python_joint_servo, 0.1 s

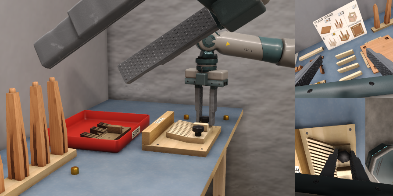R joints 89 45 -80 78 -93 100 123, 697 -366 55, -1 0 -100, -100 1 1, 32. L joints 5 87 53 137 -98 101 35, 436 508 350, 81 20 -55, 8 -97 -24, 128. Torso joints 567. Base. Camera 184 825 397, 51 -83 -20, -85 -52 0
right.servo_j([1.554, 0.782, -1.388, 1.357, -1.617, 1.737, 2.152])
right.gripper.move(0.032)
left.servo_j([0.090, 1.522, 0.922, 2.392, -1.715, 1.759, 0.606])
left.gripper.move(0.128)
torso.move(0.567)
base.move(0.000, 0.000, 0.000)

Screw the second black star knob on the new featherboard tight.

right.servo_j([1.547, 0.788, -1.376, 1.371, -1.626, 1.738, 2.674])
right.gripper.move(0.000)
